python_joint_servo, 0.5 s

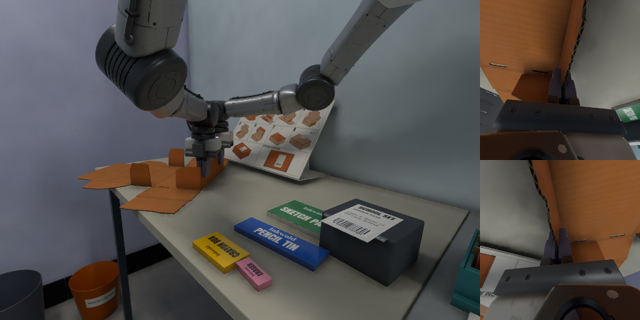R joints 39 12 -41 54 32 -81 -100, 591 -173 55, 1 0 -100, 83 56 1, 3. L joints 43 -1 -70 58 40 -79 -1, 504 -45 53, 1 0 -100, -83 -56 -1, 3. Torso joints 496. Base. Camera -85 368 260, 70 -67 -23, -69 -72 1
right.servo_j([0.681, 0.204, -0.721, 0.949, 0.559, -1.422, -1.742])
right.gripper.move(0.003)
left.servo_j([0.753, -0.015, -1.224, 1.011, 0.698, -1.386, -0.014])
left.gripper.move(0.003)
torso.move(0.496)
base.move(0.000, 0.000, 0.000)

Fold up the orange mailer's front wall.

right.servo_j([0.663, 0.234, -0.732, 0.997, 0.564, -1.443, -1.774])
right.gripper.move(0.000)
left.servo_j([0.730, -0.027, -1.223, 1.038, 0.679, -1.402, 0.060])
left.gripper.move(0.000)
